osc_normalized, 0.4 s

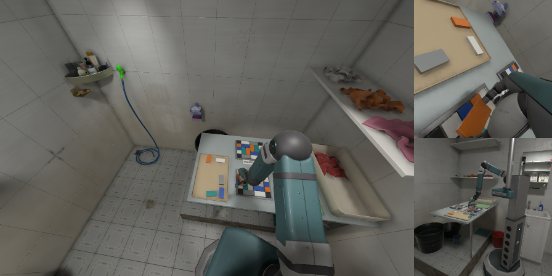R 476 215 921, -1 -16 -99, 79 60 -10, 44, tips 16 6 124, 15 86 125, 7 43 65. Base. Camera 8 213 1790, 58 34 -74, 50 -86 0

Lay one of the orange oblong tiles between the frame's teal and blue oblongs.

[0.110, -0.320, -0.092, -0.008, 0.034, -0.195, 0.40, 0.000, 0.000, 0.000, 0.000, 0.000, 0.000, 0.000, 0.000, 0.000, 0.000, 0.000, 0.000]
